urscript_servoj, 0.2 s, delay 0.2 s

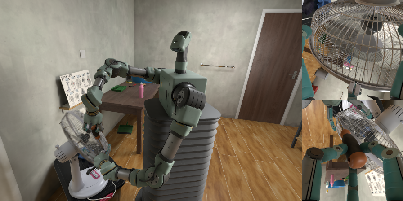R joints 105 -7 -118 79 136 -108 149, 497 3 973, 9 -43 -90, 82 -48 32, 26, tips 0 -19 145, 20 12 146, -18 11 146. L joints 20 14 -43 70 -78 34 -52, 512 -63 744, 42 -88 -22, 76 21 62, 142, tips 0 89 142, 72 -42 144, -79 -47 140. Torso joints 393. Base. Camera 326 806 1443, -17 -92 -35, -99 16 4
servoj([1.8286, -0.1305, -2.0557, 1.3827, 2.3727, -1.8861, 2.5987]) # right
rq_move(208) # right
set_thumb([0.000, -0.019, 0.145]) # right
set_index([0.020, 0.012, 0.146]) # right
set_middle([-0.018, 0.011, 0.146]) # right
servoj([0.3465, 0.2358, -0.7542, 1.2231, -1.3608, 0.5998, -0.9094]) # left
rq_move(0) # left
set_thumb([0.000, 0.089, 0.142]) # left
set_index([0.072, -0.042, 0.144]) # left
set_middle([-0.079, -0.047, 0.140]) # left
set_torso([0.393])
set_base([0.000, 0.000, 0.0000])

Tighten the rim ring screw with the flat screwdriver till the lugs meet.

servoj([1.6887, 0.1521, -1.7474, 1.6781, 2.0821, -1.8611, 1.8853]) # right
rq_move(236) # right
set_thumb([0.003, 0.002, 0.134]) # right
set_index([-0.024, -0.004, 0.112]) # right
set_middle([0.024, -0.004, 0.112]) # right
servoj([0.3479, 0.2359, -0.7551, 1.2224, -1.3629, 0.5970, -0.9083]) # left
set_thumb([0.000, 0.086, 0.143]) # left
set_index([0.072, -0.041, 0.144]) # left
set_middle([-0.072, -0.042, 0.144]) # left
set_base([0.000, 0.000, 0.0002])
